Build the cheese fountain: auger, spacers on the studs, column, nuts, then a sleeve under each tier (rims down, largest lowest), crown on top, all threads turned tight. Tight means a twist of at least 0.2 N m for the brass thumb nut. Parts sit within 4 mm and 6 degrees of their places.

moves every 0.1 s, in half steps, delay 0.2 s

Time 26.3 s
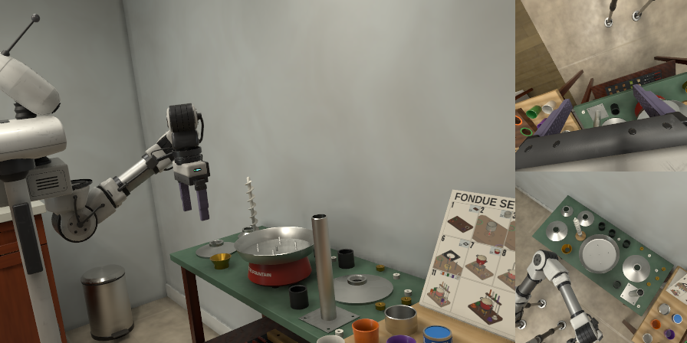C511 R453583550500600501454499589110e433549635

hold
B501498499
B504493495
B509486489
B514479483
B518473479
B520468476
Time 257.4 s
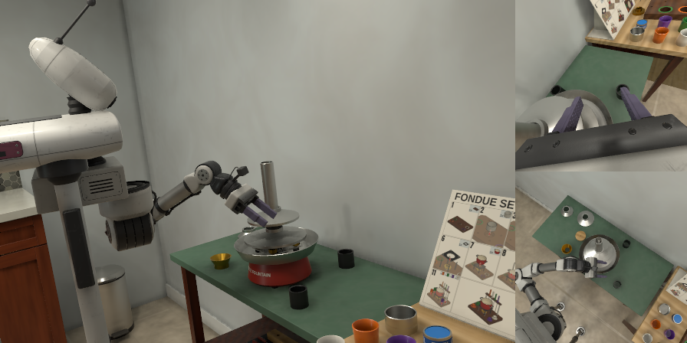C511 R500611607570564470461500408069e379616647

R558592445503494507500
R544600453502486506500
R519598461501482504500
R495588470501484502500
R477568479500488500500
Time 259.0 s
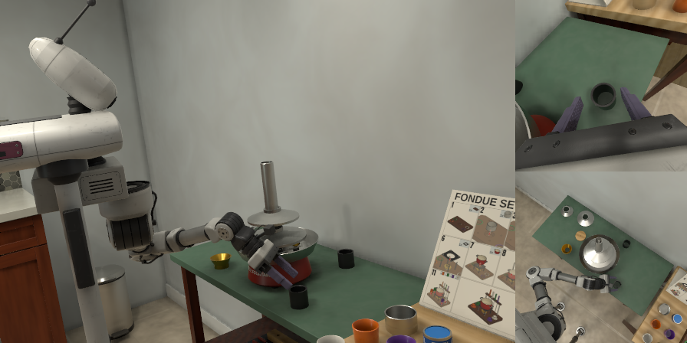C511 R509649587568570479471500404069e394629645

R516542492502500499468
R511536496
R506522498
R502510499
R500504500
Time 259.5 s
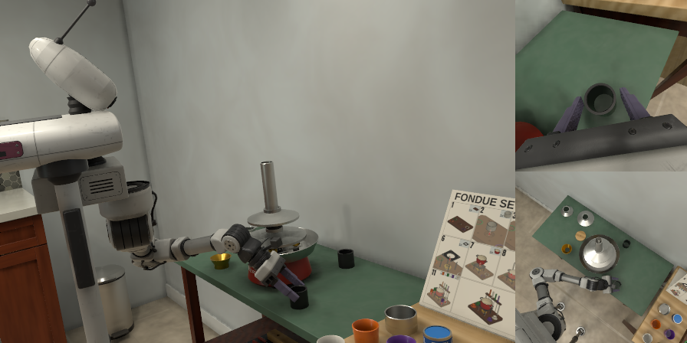C511 R513658585568570480471500404059e396634643

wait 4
R500494500
R502484499
R516464496500502500500
R531444497500504500500
R541424501500506500500
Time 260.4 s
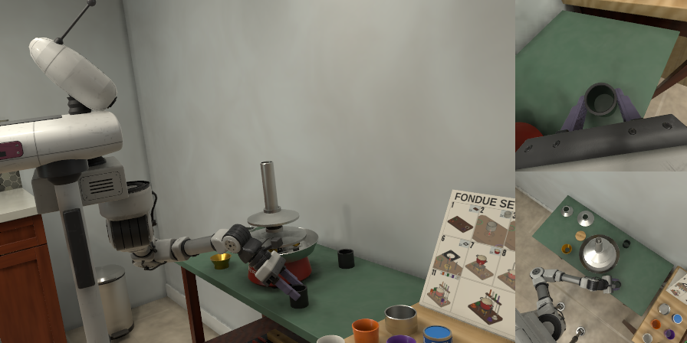C511 R513657585568570480471500404050e397634643

R543406507500506500500
R531390518500506500500
R516380526
R501376536499504498500
R492378540
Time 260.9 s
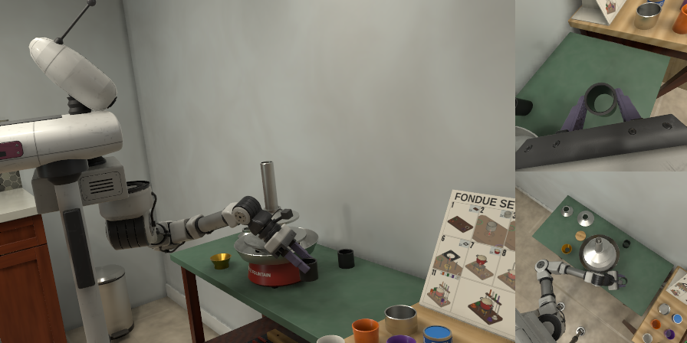C511 R522636586566571477467500406050e412621650

R483380545499502498500
R479382547
R476384550500502500500
R473386551
R470388555
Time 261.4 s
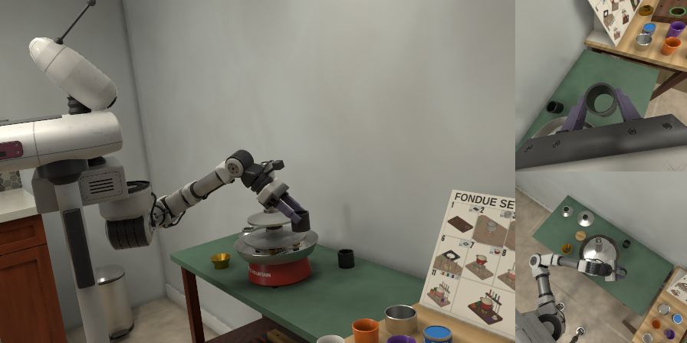C511 R520604597567570475465500406050e411603655

R467392560
R465396565499498498500
R463402572499496498500
R459414582500494500500
R458432591500494500500
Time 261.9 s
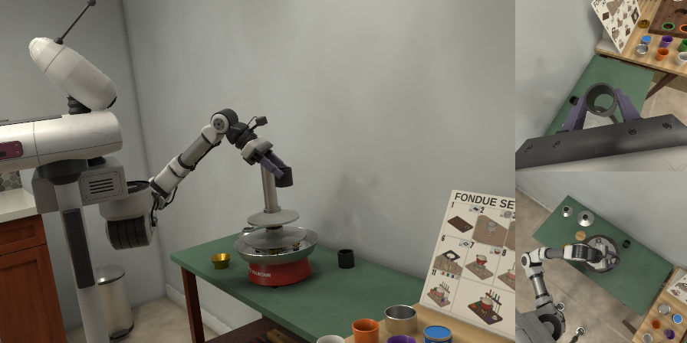C511 R512574612567570475465500406050e406588655

R461460592500494500500
R465486588500494500500e476512499
R474504572500494500500
R484514553
R493514531
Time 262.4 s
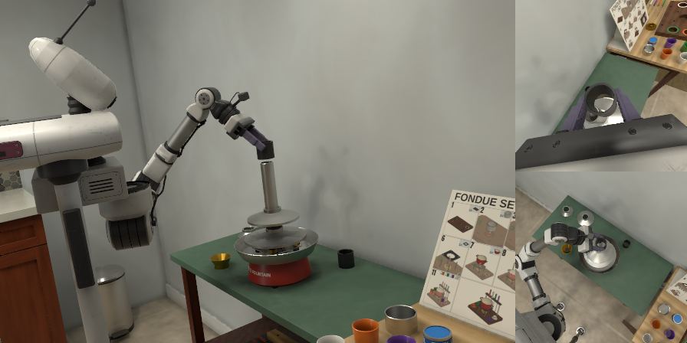C511 R501559635568570478470500405050e399584655

R498510516
R498506507
R499502503
hold
hold
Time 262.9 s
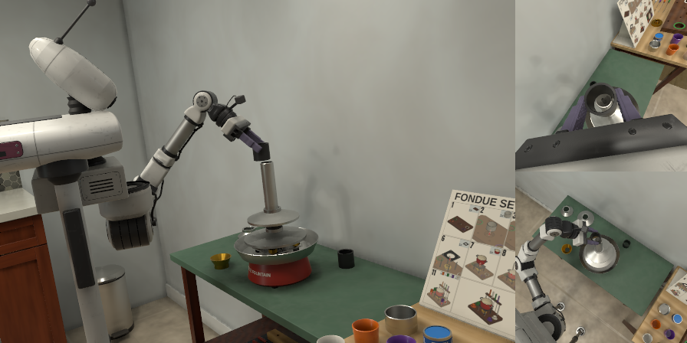C511 R499562643568570479471500404050e397587655

hold
R507500497
R514504497
R518508495
R516512496
R508514499
R502518499
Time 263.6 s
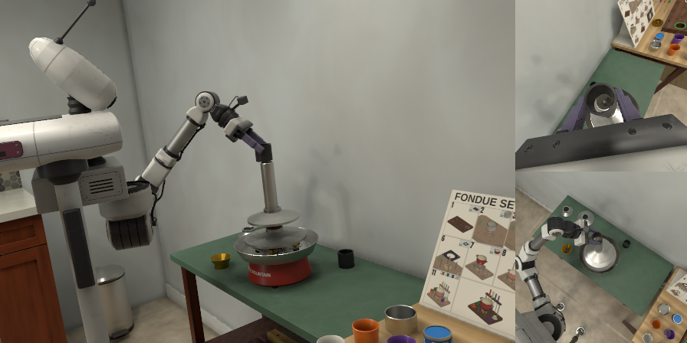C511 R501563643568570479471500404050e398587655

R500528500
R500542500
R501564502
R500584500
R500596500
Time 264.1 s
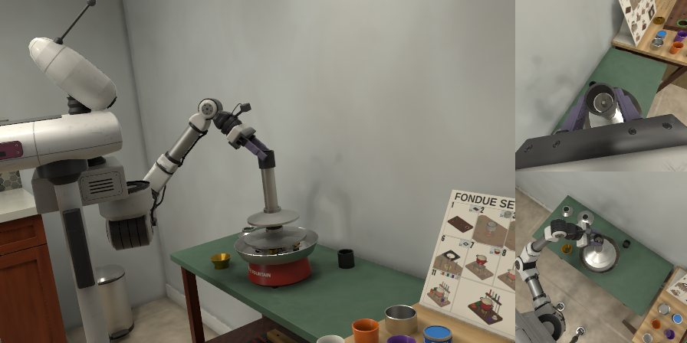C511 R502570643568570479471500404050e397592655

R500598500
R498590501
R500578500
R501554502
R501532502
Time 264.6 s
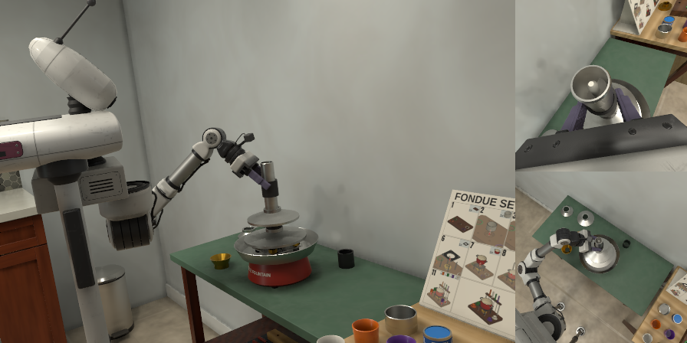C511 R502593642568570479471500404050e392610652

hold
R498504501
hold
R500502500
R500502500501498502514
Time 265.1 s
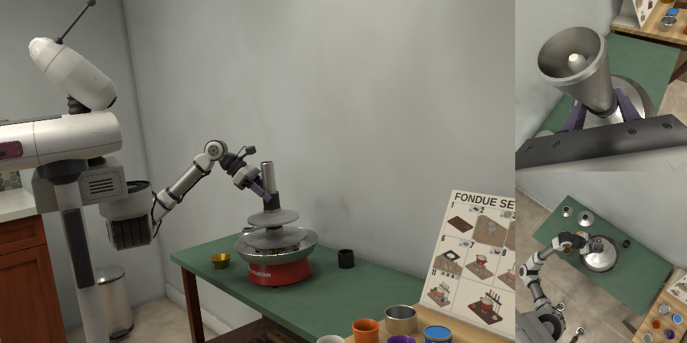C511 R502601642568570479471500404050e390615650

hold
hold
hold
hold
hold
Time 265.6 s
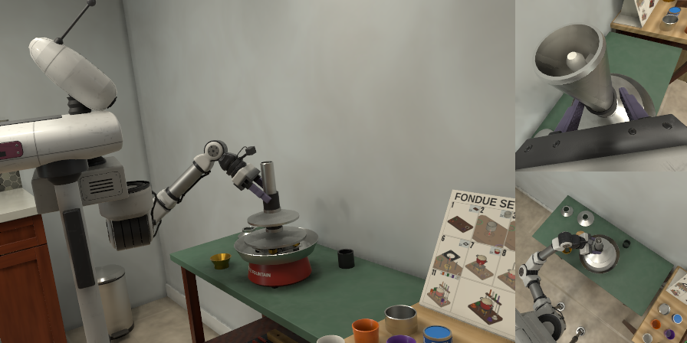C511 R502601643568570480472500404064e390615650

R494494502
R489486504
R478476509
R469470514
R462476536499500498500
R459490561499500496506
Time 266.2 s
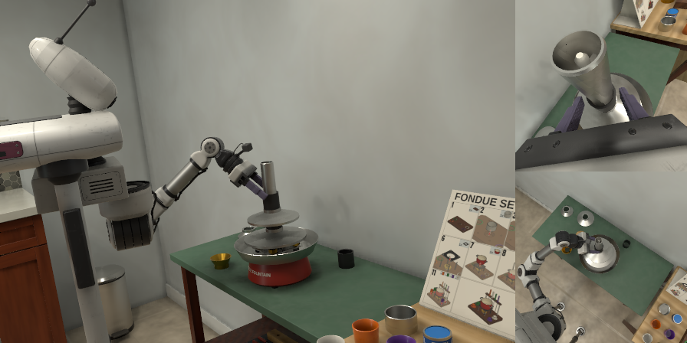C511 R499598644568570480472500404064e388614650

R462516585498498494500
R466536597497498493500
R477554603497496493500
R486564602498494494500
R499572599500492494500
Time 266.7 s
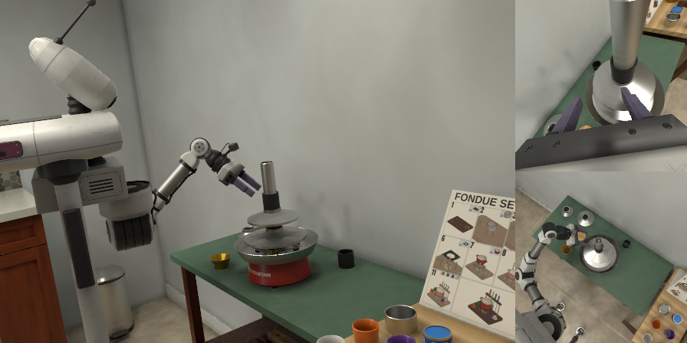C511 R489600663572567479473500404070e382617647

R509576597499490492500
R521582593499488492500
R526584591500488494500
R529582587500488496500
R530582589500486496500
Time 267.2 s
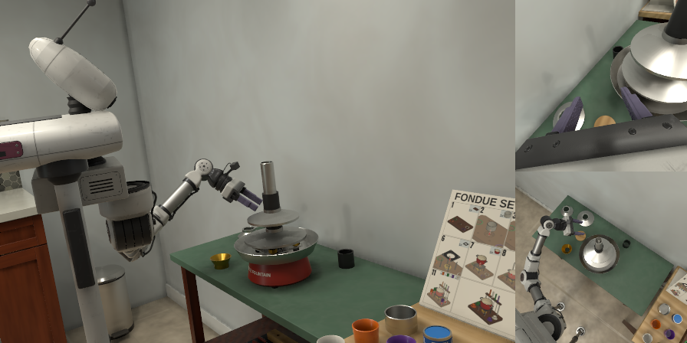C511 R491620689577561484480500402070e385626645

R530580589501486497500
R528578590499486498500
R524570585499488498500
R521562578502488499500
R517548562503490501500
